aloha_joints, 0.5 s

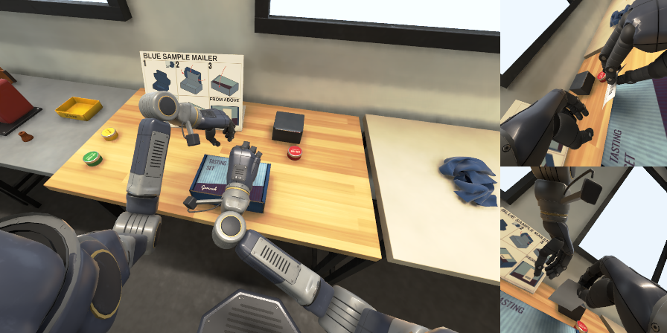R joints -31 20 -38 89 105 68 -103, 491 122 980, 83 4 -56, 56 1 83, 0, tips 15 42 123, 21 53 125, 5 54 124, -13 48 121, -27 51 109. L joints 33 39 -26 92 48 -88 -40, 558 205 955, 19 -4 -98, -67 72 -16, 24, tips 15 -27 124, 21 -66 125, 4 -66 125, -13 -67 121, -27 -69 109. Torso joints 574. Base. Camera 107 17 1429, 60 13 -79, 21 -98 0
[0.581, 0.678, -0.459, 1.612, 0.840, -1.531, -0.691, 0.25, 0.015, -0.027, 0.124, 0.021, -0.066, 0.125, 0.004, -0.066, 0.125, -0.013, -0.067, 0.121, -0.027, -0.069, 0.109, -0.544, 0.353, -0.659, 1.546, 1.832, 1.185, -1.803, 0.00, 0.015, 0.042, 0.123, 0.021, 0.053, 0.125, 0.005, 0.054, 0.124, -0.013, 0.048, 0.121, -0.027, 0.051, 0.109, 0.574, 0.000, 0.000, 0.000]

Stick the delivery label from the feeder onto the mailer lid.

[0.606, 0.677, -0.492, 1.621, 0.918, -1.598, -0.911, 0.25, 0.015, -0.027, 0.124, 0.021, -0.066, 0.125, 0.004, -0.067, 0.125, -0.013, -0.067, 0.121, -0.027, -0.069, 0.109, -0.631, 0.300, -0.703, 1.454, 1.723, 1.277, -1.648, 0.00, 0.014, 0.048, 0.121, 0.021, 0.048, 0.123, 0.005, 0.051, 0.123, -0.013, 0.049, 0.121, -0.027, 0.051, 0.109, 0.574, 0.000, 0.000, 0.000]
